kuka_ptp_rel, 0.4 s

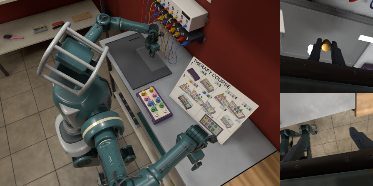R joints 18 117 -8 109 118 -92 14, 321 -452 1048, 0 0 -100, 0 -100 0, 110. L joints 100 40 -108 75 -79 81 -146, 555 270 880, 0 0 -100, 2 -100 0, 24. Torso joints 320. Base. Camera 20 -622 1937, 25 50 -83, 89 -45 0

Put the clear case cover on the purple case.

L: PTP_REL {A1 0.60, A2 0.11, A3 0.25, A4 0.39, A5 0.12, A6 0.63, A7 0.30}
L: GRIP(12.7)
